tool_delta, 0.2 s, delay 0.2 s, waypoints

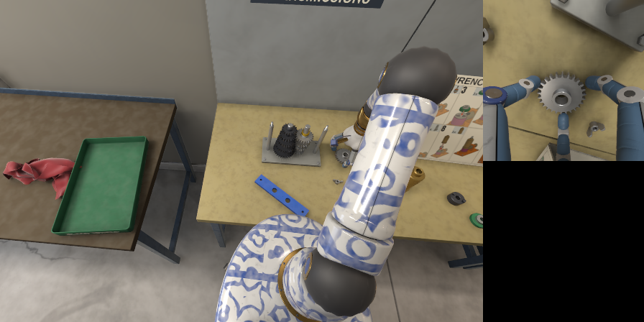R 385 745 468, 0 100 0, 20 0 98, 71, tips 0 -44 147, 37 21 146, -38 22 147. Base. Camera 1453, 0 86 51, 100 0 0

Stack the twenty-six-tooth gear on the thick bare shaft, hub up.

R500501499501501500457t500517496i475486493m526486492 B500500500
